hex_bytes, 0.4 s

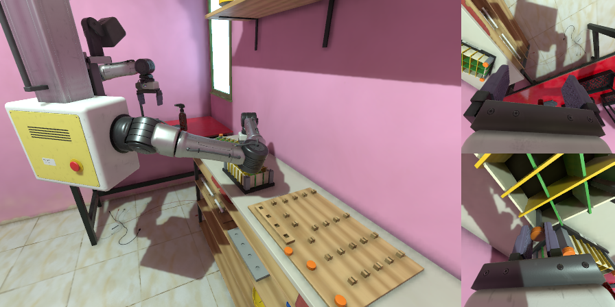R 86 467 1053, -1 100 0, -99 -1 -10, 24. L -415 220 1134, 0 100 0, -97 0 25, 94. Base. Camera 557, 0 41 91, 100 1 0

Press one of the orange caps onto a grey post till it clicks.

8008008008008008009B4800800800800800800000800800800
